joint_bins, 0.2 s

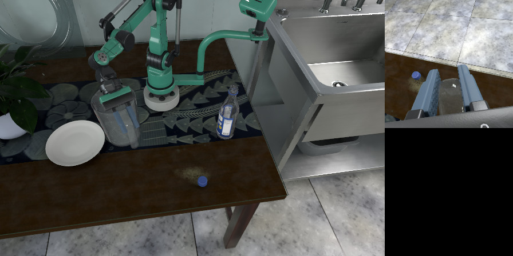R joints 28 -7 97 46 66 112, 363 -57 266, 67 39 -63, 50 -87 -1, 22. Camera 800 69 800, -62 5 -78, 4 100 3

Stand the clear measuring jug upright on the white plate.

151 143 140 122 138 122 0
